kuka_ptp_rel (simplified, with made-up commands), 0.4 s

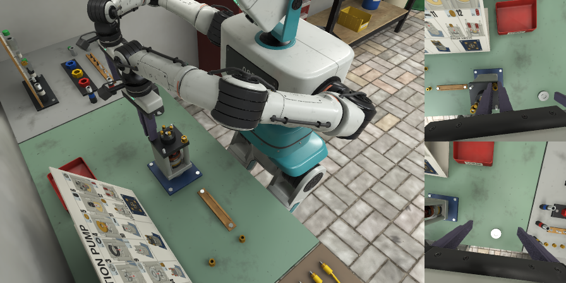R joints 118 75 -102 114 -77 101 -142, 378 -361 192, 0 0 -100, 4 -100 0, 128. L joints 116 -10 -103 73 120 -82 85, 404 -119 185, 0 0 -100, 13 -99 0, 14. Torso joints 341. Base. Camera 574 458 815, -36 -54 -76, -82 57 -1

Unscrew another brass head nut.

R: PTP_REL {A1 0.04, A2 0.09, A3 0.02, A4 0.06, A5 0.01, A6 0.03, A7 -0.02}
L: PTP_REL {A1 5.45, A2 -1.68, A3 -6.49, A4 0.13, A5 7.90, A6 4.58, A7 46.70}
L: GRIP(0.0)
